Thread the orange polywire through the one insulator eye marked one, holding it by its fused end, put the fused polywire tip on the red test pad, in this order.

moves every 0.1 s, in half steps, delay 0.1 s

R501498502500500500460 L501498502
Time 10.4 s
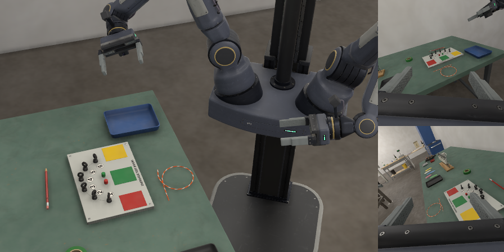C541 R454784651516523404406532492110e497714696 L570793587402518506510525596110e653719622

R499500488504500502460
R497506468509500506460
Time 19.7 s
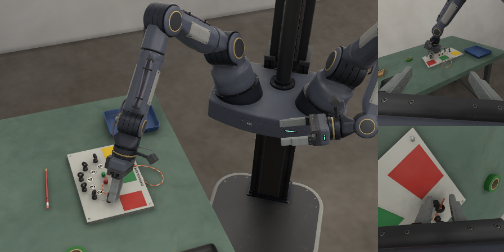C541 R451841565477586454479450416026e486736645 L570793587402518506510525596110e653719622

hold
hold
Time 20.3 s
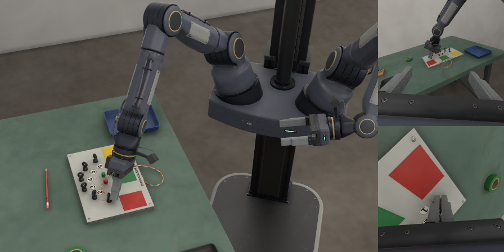C541 R451842566477586455479450416001e487736644 L570793587402518506510525596110e653719622

R560498475510496500500e534498469
R569508483521498492500e522508472
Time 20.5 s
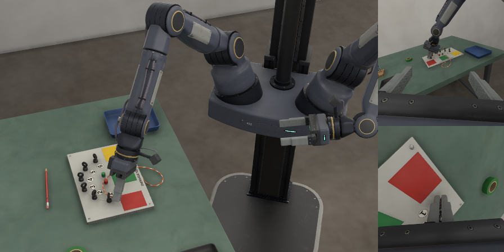C541 R456841563477587456481451415001e491735641 L570793587402518506510525596110e653719622

R558510499525504473500
R541504513525512453500
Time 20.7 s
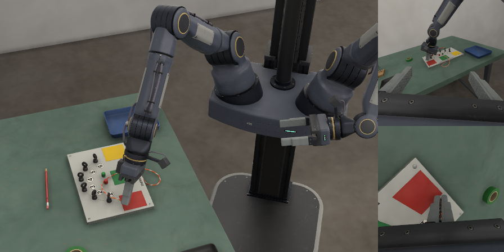C541 R464842561481591463479460411001e491737639 L571793587402518506510525596110e653719622

R524498520523516439500
R520494518521518436500
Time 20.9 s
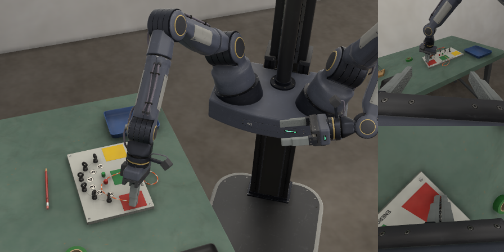C541 R467842563497596472467473410001e484742641 L571793587402518506510525596110e653719622

R516494516518516446500
R512498514514514458500
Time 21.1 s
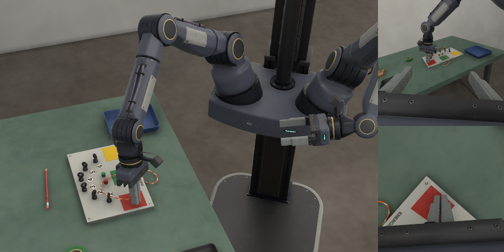C541 R469842564518596479457489411001e479747641 L570793587402518506510525596110e653719623

R512508514509510474500
R510518515504506488500
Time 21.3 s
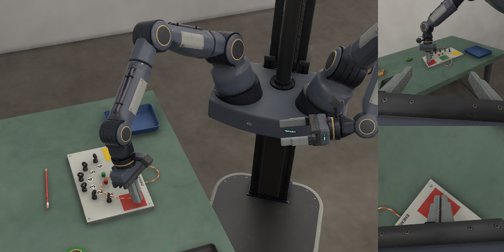C541 R470842565530594483452499413001e477751641 L570793587402518506510525596110e653719623

R508514511
R503504505500502500500
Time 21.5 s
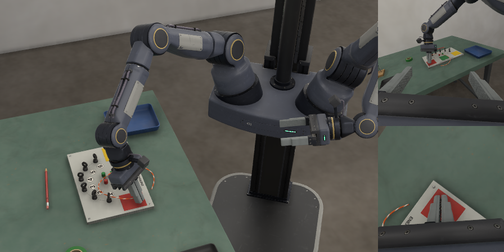C541 R471844567533593483450502413001e476751641 L570793587402518506510525596110e653719623

hold
hold
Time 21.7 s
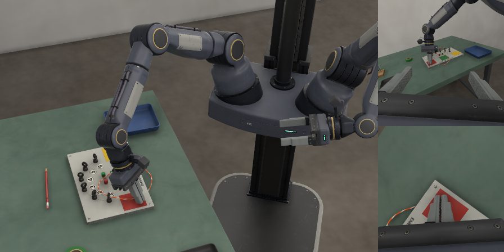C541 R471844567532593483450502414001e477751641 L570793587402518506510525596110e653719622

R501498502500500500520
hold
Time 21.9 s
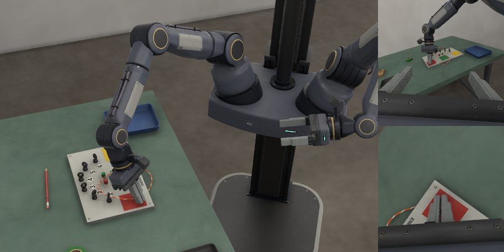C541 R471844567532593483450502414001e477751641 L570793587402518506510525596110e653719622

hold
hold
